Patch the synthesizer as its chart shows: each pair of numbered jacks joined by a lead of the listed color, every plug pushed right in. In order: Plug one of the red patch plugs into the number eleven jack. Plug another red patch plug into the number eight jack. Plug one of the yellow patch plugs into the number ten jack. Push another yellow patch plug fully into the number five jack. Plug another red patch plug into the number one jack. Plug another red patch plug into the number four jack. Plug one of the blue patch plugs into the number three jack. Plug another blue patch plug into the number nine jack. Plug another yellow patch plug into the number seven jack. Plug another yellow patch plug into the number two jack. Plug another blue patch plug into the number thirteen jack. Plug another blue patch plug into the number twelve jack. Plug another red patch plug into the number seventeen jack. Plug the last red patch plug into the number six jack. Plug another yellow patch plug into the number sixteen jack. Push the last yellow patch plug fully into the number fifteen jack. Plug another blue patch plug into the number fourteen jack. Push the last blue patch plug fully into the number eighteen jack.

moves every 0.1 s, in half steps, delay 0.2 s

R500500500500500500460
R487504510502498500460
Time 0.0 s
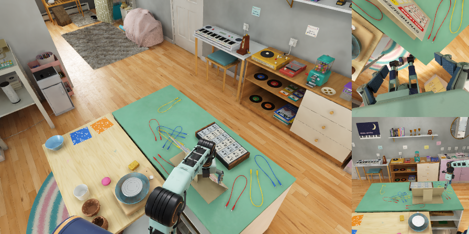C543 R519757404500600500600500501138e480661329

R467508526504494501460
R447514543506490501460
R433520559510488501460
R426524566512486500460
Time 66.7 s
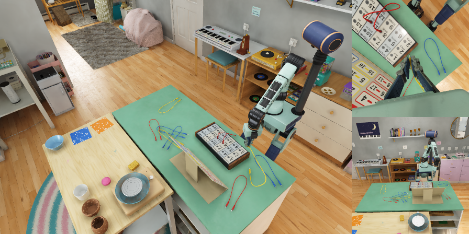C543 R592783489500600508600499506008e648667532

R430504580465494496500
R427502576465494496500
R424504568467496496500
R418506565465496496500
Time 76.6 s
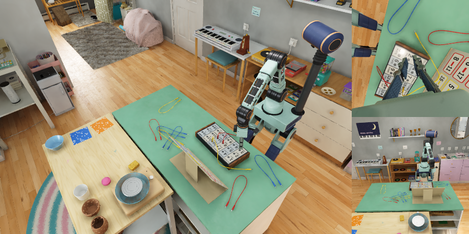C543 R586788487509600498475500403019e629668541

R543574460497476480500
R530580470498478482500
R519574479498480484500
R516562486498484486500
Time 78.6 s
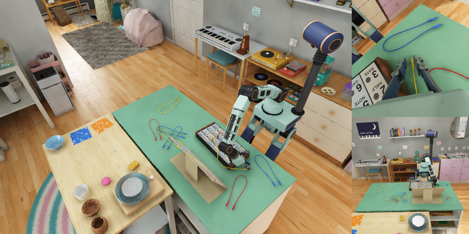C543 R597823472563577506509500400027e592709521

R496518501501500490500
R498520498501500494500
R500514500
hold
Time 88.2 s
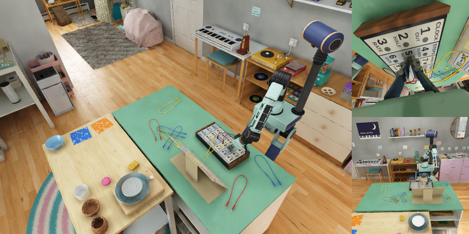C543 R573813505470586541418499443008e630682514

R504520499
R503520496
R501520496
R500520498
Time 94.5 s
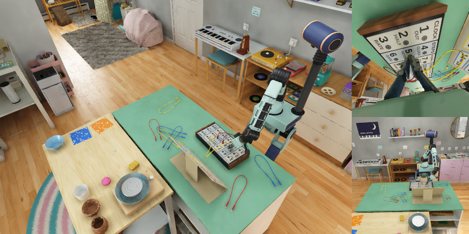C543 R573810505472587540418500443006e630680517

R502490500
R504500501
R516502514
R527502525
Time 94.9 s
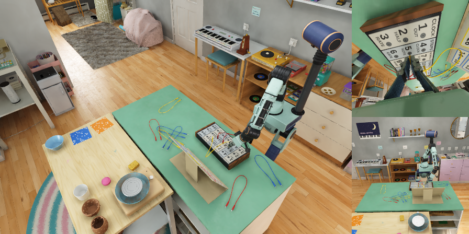C543 R573807505472587540418500443006e631678519

R510502527
R482500518
R467500508
R463500495
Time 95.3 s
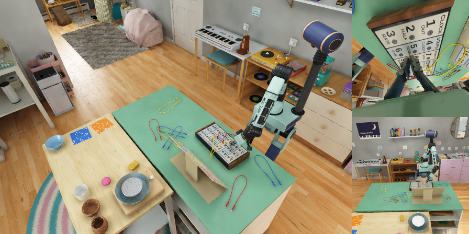C543 R576807509471587540418499443006e632677520

R469502480
R478502471
R493500465
R505500461
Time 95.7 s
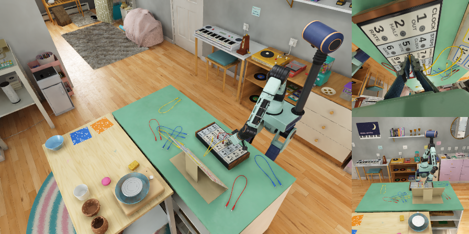C543 R569807508473587541417501444006e628679519

R520502469
R529502478
R535500491
R537500505
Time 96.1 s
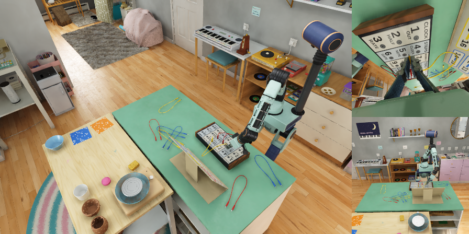C543 R570807501472587541418500443006e629681516

R529500520
R522500529
R509500535
R494500533
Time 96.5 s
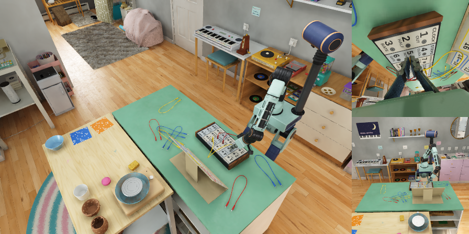C543 R577807502471587540418499443006e632679518

R481498512
R475498493
R476500485e496512486
R487500490e501508490
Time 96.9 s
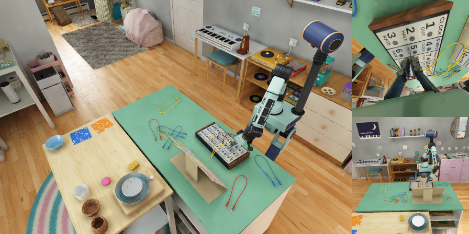C543 R576807507472587540418500443006e631678520

R495504495
R498506498
R498510498
R498514498
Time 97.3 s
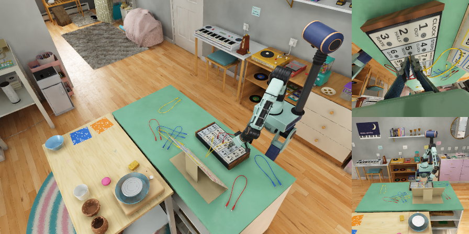C543 R573807505472587541418500443006e631679518

hold
R500514502
R500514502
hold
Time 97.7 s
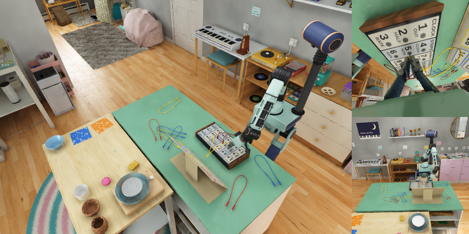C543 R573807505471586541418500443006e631679517

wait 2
R500506502
R500498502
R500490502
R500484500
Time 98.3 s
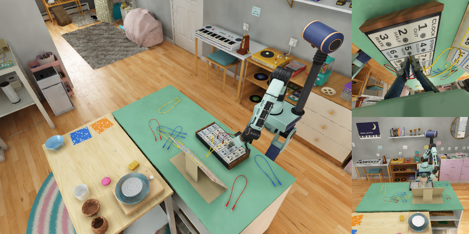C543 R573807505471587541418500443006e631679518

hold
hold
R500500500
hold
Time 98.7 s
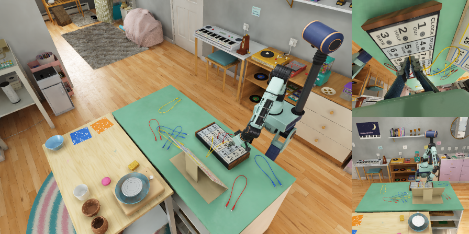C543 R573805505472587540418500443006e632678520

hold
R499500504
R497500506
R497504504
R500508500
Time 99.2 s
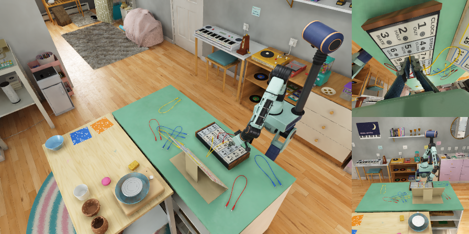C543 R573805506472587541418500443006e632677520

R500510498
R500508500
R500508500
R500508500
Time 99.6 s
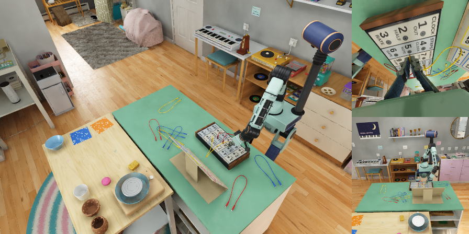C543 R573806506472587541418500443006e631678519

R500510500
R500512500
R500514500
hold
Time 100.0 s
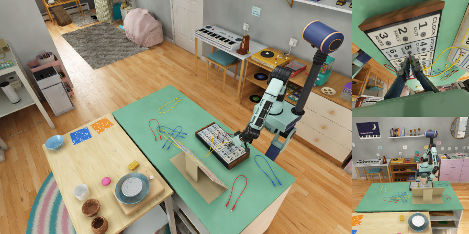C543 R573807506472587541418500443006e631679518

hold
R500504502
R500496502
R500490502
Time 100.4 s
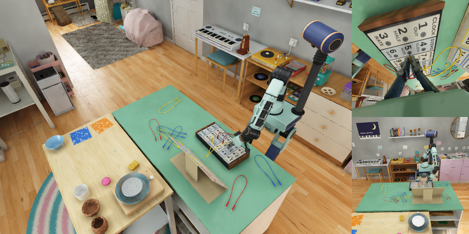C543 R573807506471586541418500443006e631679518

R500486500
R500490500
hold
hold
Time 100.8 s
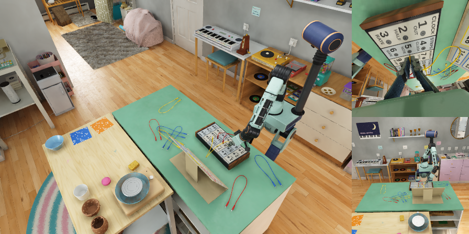C543 R573805506472587540418500443006e631677520

hold
hold
R503500494
R507502489
R505504491
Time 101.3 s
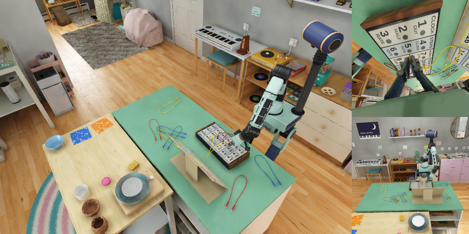C543 R573805506472587540418500443006e631677520

R502506498
R500508502
R500510502
R500510500
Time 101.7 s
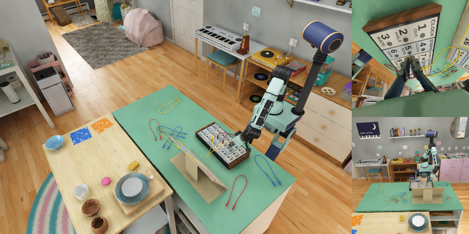C543 R574806504472587540418500443006e631678519

R500508500
R500510500
R500514500
hold
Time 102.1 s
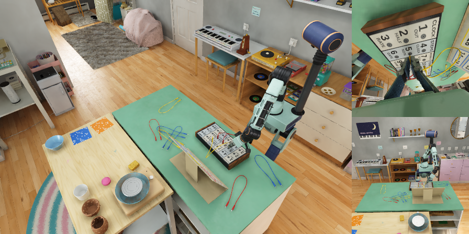C543 R574807504472587541418500443006e631679518

hold
hold
hold
hold
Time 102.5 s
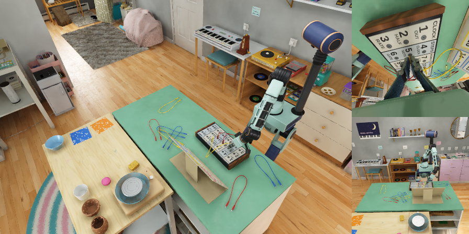C543 R574809504472587541418500443006e631680517

R498506502
R497510504
R497512504
R499514504
R500512502
hold
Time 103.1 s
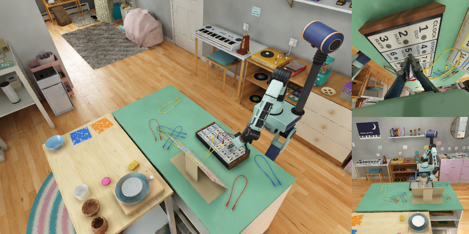C543 R573809505472587541418500443006e630680517

hold
hold
R500514502
R500518502
R500522502
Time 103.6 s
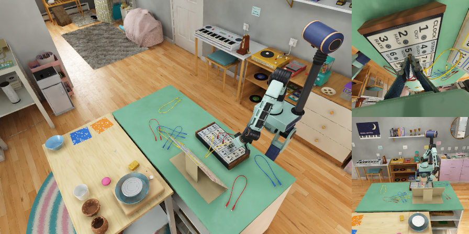C543 R573810505471587541418500443006e630680516

R500518502
hold
hold
hold
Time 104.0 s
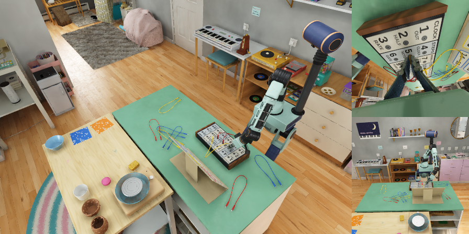C543 R573811505471586541418499443006e630681516

R500510502
R500504502
R500500502
R500498502
R500496500
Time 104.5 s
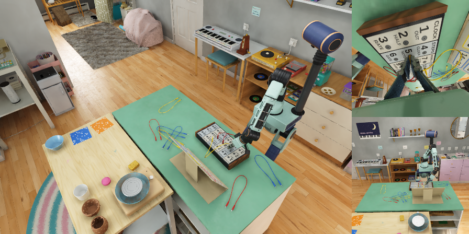C543 R573811505472587541418500443006e630681516

hold
R502494500
hold
hold
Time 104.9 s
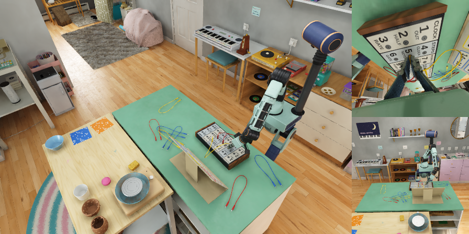C543 R573811505472587540418500443006e630680517

R500502500
R500510500
R500514500
R500516500
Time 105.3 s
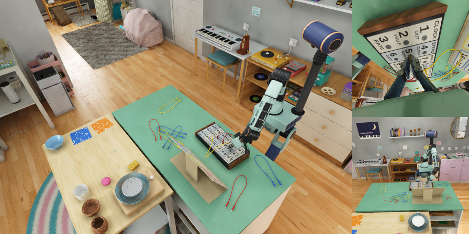C543 R573810505472587540418500443006e630680517

hold
hold
R500510500
R500504500
hold
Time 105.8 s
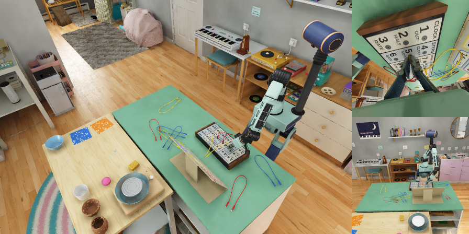C543 R573811505471586541418500443006e630681516

hold
R500504500498500500513
hold
hold
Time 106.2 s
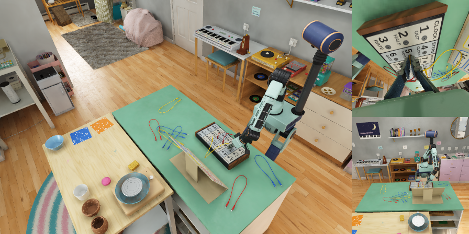C543 R573811505472587541418500443006e630681516

hold
hold
hold
R504486498
R509460491500500498500
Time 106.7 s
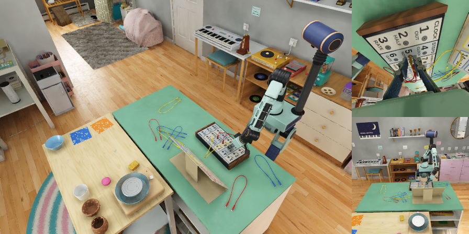C543 R573811505472587540418499443019e630681516

R511436478496506497500
R508420467489518491500
R501426447482526488500
R488444427480528486500
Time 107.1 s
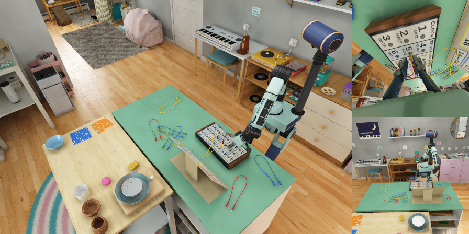C543 R575801502475589539416499446019e632675523

R480464410478528489500
R477478404478530489500
R478488406477530491500
R478494406475528493500
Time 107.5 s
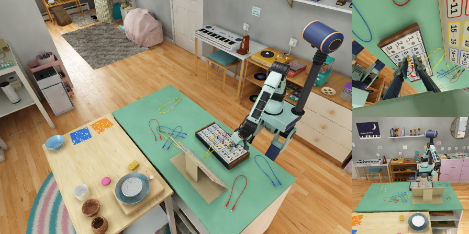C543 R572790488487595530407500462019e628676524

R478496406475528495500
R477498404475528495500
R477500404473530497500
R478500408474530499500
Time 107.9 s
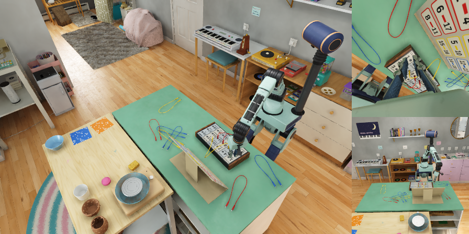C543 R567788468497599514401500483019e621683519

R478500408474528499500
R478500406474528501500
R477504404472530504500
R482510408474528505500
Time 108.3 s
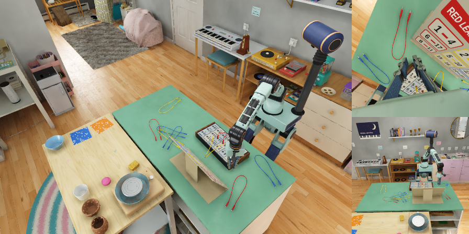C543 R562787448500600496400500505019e616690514

R482524412474528505500
R483544417473530508500
R485560433475530509500
R491576445475530509500
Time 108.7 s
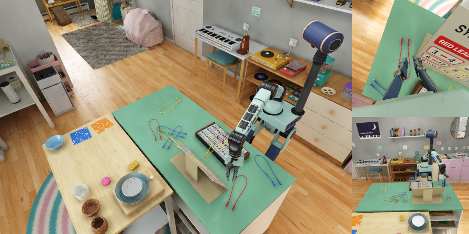C543 R557791426493597477404500528019e614699507

R492582457477528509500
R494578471479524511500
R495566478483522510500
R498554484487516508500
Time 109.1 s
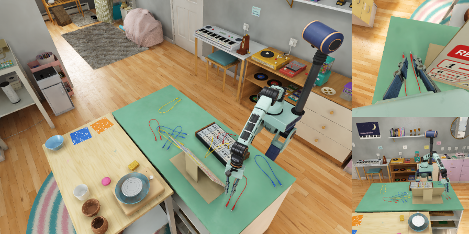C543 R554804415482592465411500546019e616703503

R499534490491510507500
hold
hold
hold
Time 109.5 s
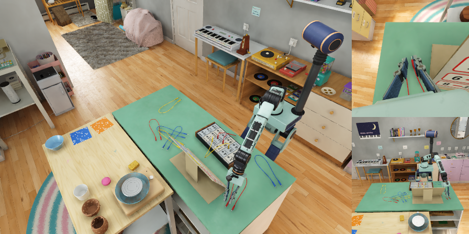C543 R554816411472587459418500557019e619707499

hold
R500520502494502503507
R501540506487502508500
R501550508481504512500
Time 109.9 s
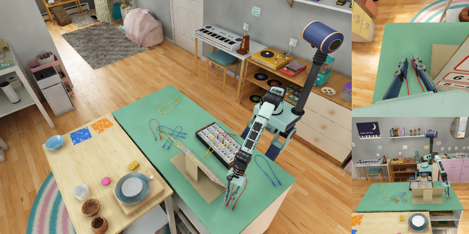C543 R554816411471586458418500557019e619707499

R501544506481504512500
R502538502489502507500
R500530502495500505500
R502518500
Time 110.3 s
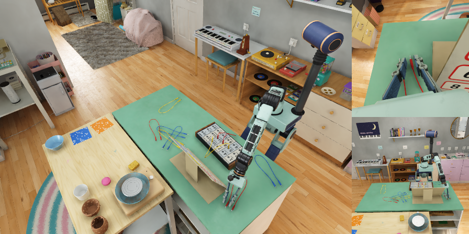C543 R554825413463578449419500559026e616710499

hold
hold
R500510500502500498490
R500510500502500498490
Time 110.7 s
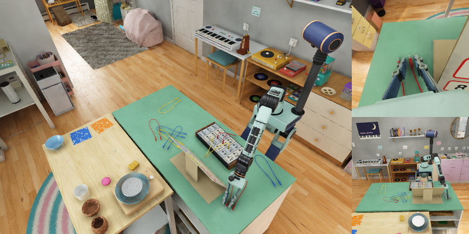C543 R554827413461576448419500559026e616711498

R500510500502500498490
R504510499502500498480
R506508499
hold
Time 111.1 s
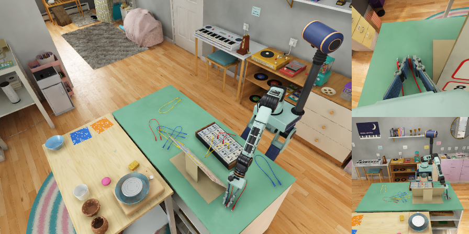C543 R553828413461576448419499559011e616711498

hold
hold
hold
hold
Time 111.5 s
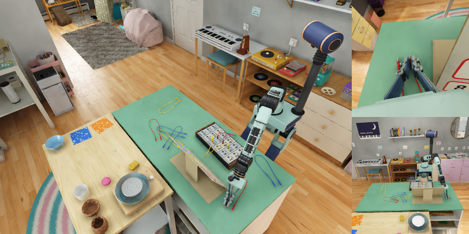C543 R553828413461576448419500559008e616711498

R506494499502498498500
R508468499503494496500
R506436501507488495500
R511416505515480492500
R519408504521472489500
R521404505523470489500e496462531
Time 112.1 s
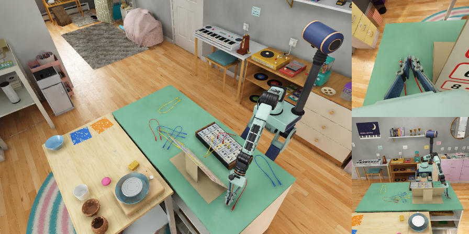C543 R555821413465578449417500556008e616706501

R525406507523470489500e503470522
R531406506523470489500
R542418511525470493500
R559436519526470495500
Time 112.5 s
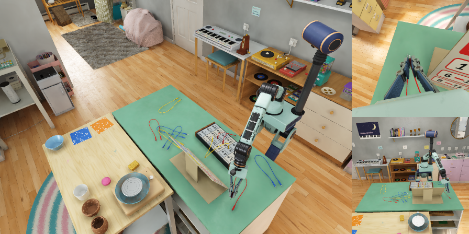C543 R560799414484589457406500534008e615696509

R574462525526470495500
R584492529526470497500
R588514529526470497500
R590528529526470499500
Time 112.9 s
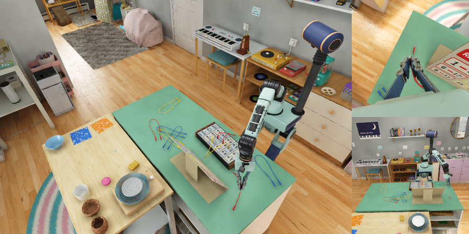C543 R573787418496596472401499513008e620692509

R591534531526470501500
R589536531525470503500
R589534533525470503500
R589536533525472505500
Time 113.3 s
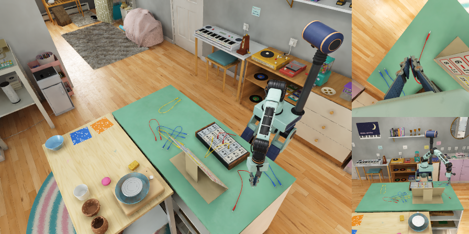C543 R593793424500600490400499490008e627692505

R588534537525472507500
R582530544525470509500
R558522555523470509500
R517506568521472509500
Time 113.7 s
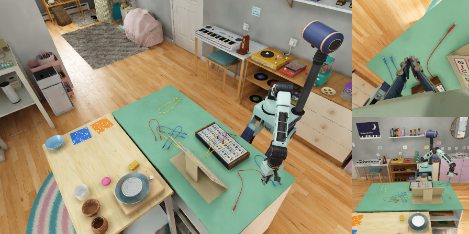C543 R610800430498600506404499471008e634693502

R478492578521472509500
R451480571522472511500
R438476563522470515500
R433474559522470515500
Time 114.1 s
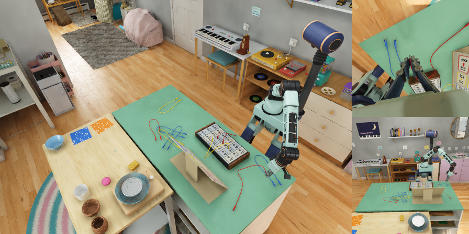C543 R616802444488597521413499451008e640689503

R433476561520470518500
R431476561518472518500
R435476561516472518500
R433476561517470520500
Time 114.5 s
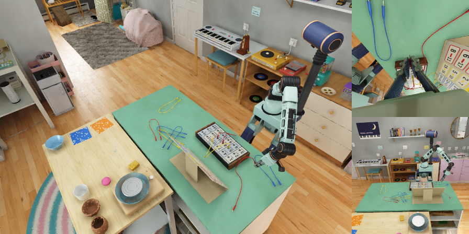C543 R600796460469590532428500430008e641683509

R433478561515470522500
R433482561513472523500
R435500561511472523500
R437526559511472523500e518498500
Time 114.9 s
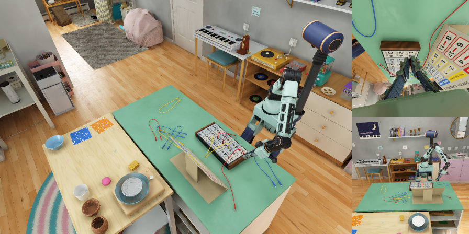C543 R588792472452581533443500418008e643679513

R448550549511472521500
R466566535506476517500
R481566523504484514500
R489556511501492508500
